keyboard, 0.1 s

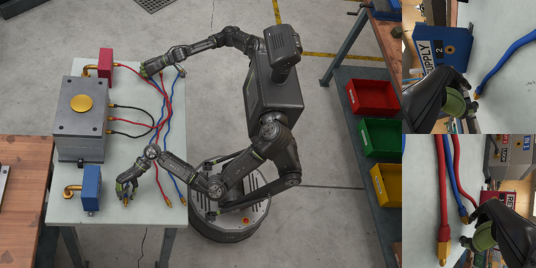R -57 1607 1416, -52 71 47, -67 1 -75, 17, tips 15 24 124, 15 69 126, 7 43 74, -10 41 66, -21 39 60. L -80 1591 711, 7 71 -70, 100 -1 8, 17, tips 15 -25 124, 15 -70 126, 7 -43 74, -10 -40 66, -21 -39 60. Base. Camera 1620, 12 83 55, 99 -14 0

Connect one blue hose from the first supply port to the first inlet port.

R> d4 s5 x1 L> f2 x1
